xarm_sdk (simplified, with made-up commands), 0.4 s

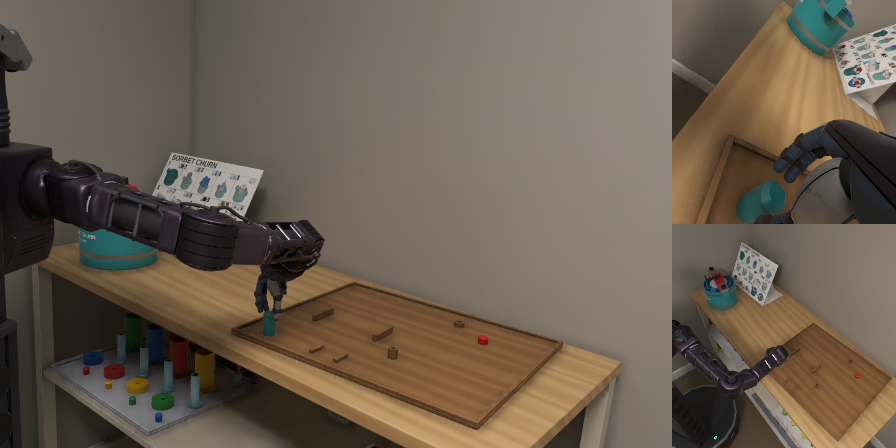R 278 -466 60, 0 0 -100, 66 75 0, 37, tips 13 14 105, 20 64 105, 5 64 105, -8 34 56, -18 33 50. Base. Camera -930 -875 547, 95 22 -22, 24 -97 7
arm.set_servo_cartesian([278.5, -466.3, 59.7, 179.9, 0.1, 138.6])
arm.set_gripper_position(391)
arm.move_thumb(12.5, 14.4, 104.9)
arm.move_index(19.7, 64.2, 105.3)
arm.move_middle(5.4, 64.0, 105.2)
arm.move_ring(-8.5, 33.6, 55.6)
arm.move_little(-17.7, 33.4, 49.6)
base.move(0.0, 0.0, 0.0)

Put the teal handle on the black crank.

arm.set_servo_cartesian([278.1, -466.6, 48.4, 179.9, 0.1, 138.6])
arm.set_gripper_position(392)
arm.move_thumb(12.7, 14.2, 104.9)
arm.move_middle(5.4, 63.8, 105.2)
arm.move_ring(-8.5, 33.7, 55.0)
arm.move_little(-17.9, 33.4, 49.4)
base.move(0.0, -0.1, 0.0)
